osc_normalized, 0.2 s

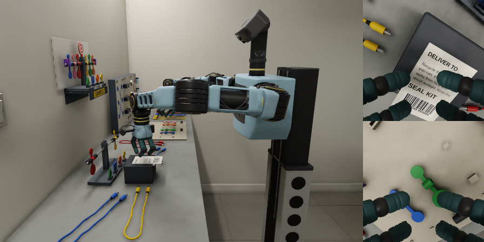R 449 -584 99, 10 5 -99, -68 -73 -10, 25, tips 19 -20 109, 19 21 109, -19 21 109, -19 -21 109. L 506 85 99, 0 0 -100, 49 -87 0, 24, tips 19 20 109, 19 -20 109, -19 -20 109, -19 21 109. Base. Camera 362 1010 470, -1 -97 -24, -100 1 0

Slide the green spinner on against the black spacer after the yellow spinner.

[-0.002, 0.004, -0.029, -0.018, 0.012, 0.104, 0.55, 0.000, 0.000, 0.000, 0.000, 0.000, 0.000, 0.000, 0.000, 0.000, 0.000, 0.000, 0.000, 0.000, 0.000, 0.000, 0.000, 0.000, 0.000, 0.56, 0.000, 0.000, 0.000, 0.000, 0.000, 0.000, 0.000, 0.000, 0.000, 0.000, 0.000, 0.000, 0.000, 0.000, 0.000]
